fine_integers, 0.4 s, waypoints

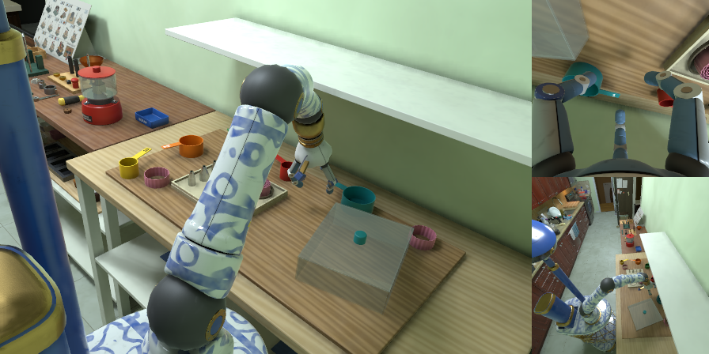R 639 185 971, 38 2 -92, 19 98 10, 77, tips 0 -47 146, 40 23 146, -41 23 146. Base. Camera -216 -367 1585, 65 55 -52, 68 -73 6
63858,18500,97054,2869,27383,925,7723,0,-4667,14641,4042,2311,14641,-4053,2303,14610,0,0,0

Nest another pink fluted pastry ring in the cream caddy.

70463,3224,96857,3723,25407,1086,7779,0,-4649,14641,3998,2317,14646,-4027,2285,14613,18,-17,-5
